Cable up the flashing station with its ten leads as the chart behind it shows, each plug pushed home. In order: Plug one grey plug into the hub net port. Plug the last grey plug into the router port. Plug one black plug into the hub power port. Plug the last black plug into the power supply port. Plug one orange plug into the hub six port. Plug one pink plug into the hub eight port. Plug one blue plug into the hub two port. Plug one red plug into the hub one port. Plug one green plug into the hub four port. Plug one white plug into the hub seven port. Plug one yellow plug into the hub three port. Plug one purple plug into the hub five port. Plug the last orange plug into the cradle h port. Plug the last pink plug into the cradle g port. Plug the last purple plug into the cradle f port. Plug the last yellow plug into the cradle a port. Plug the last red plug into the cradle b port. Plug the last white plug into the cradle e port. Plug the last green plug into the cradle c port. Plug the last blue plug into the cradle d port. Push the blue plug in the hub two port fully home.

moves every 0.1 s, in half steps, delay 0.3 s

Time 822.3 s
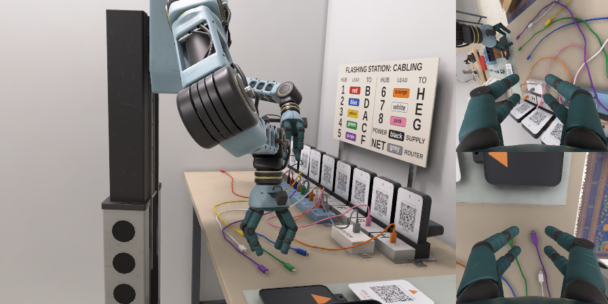C510 R525586445504598482403500476039t519473631i519527631m481528631r481473631e497509386 L549548529499571429501571571038t519527631i519473631m481473631r481528631e495498620

R502530483501468501500i500495500m500497500r500505500
R501530484503472500500t500502500i500499500m500498500r500501500
R500528492501480499500t500505498i500492498m500492498r500507498
R500526494t500500499i500498500m500499500r500502500
R499522499
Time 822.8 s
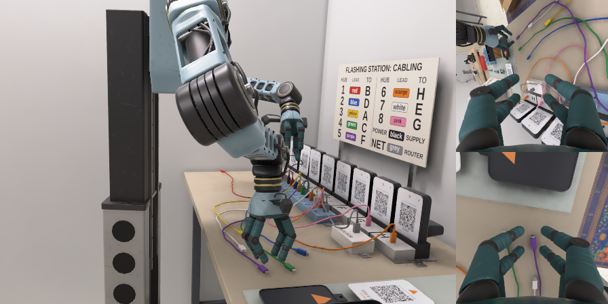C510 R526589443506598484408500462023t519482631i519521631m481520631r481480631e497508385 L549548529499571429501571571038t519527631i519473631m481473631r481528631e495498620

R497520500t500498501
R497516500
R499512499
hold
hold
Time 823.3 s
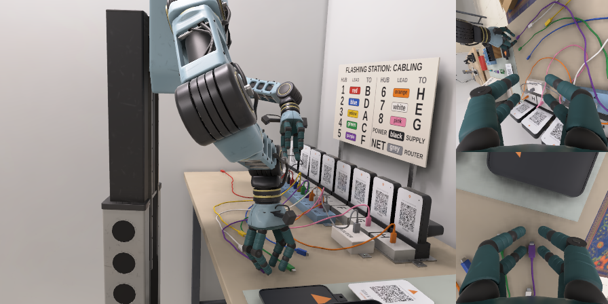C510 R526595442508599485411500454019t519483631i519517631m481517631r481483631e497508385 L549548529499571429501571571038t519527631i519473631m481473631r481528631e495498620

hold
hold
Rm500486496r500514496
Rm500484494r500516494
Rm500484494r500515494
Rm500485492r500515492
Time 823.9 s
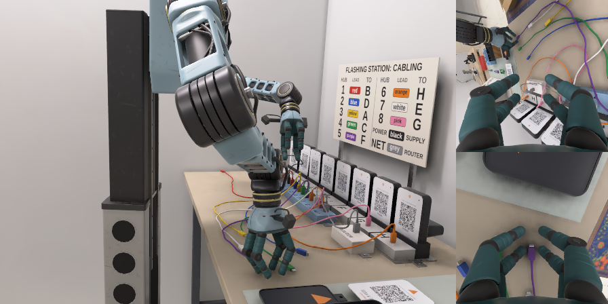C510 R526596442508599485411500454019t519482631i519518631m481517631r481483631e496509386 L549548529499571429501571571038t519527631i519473631m481473631r481528631e495498620

Rm500486492r500514492
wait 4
R499494501 Lt500503500i500497500m500497500r500503500
R499486501
R500474503 Lr500502500
R500466506501500501500
R505462515504502501500
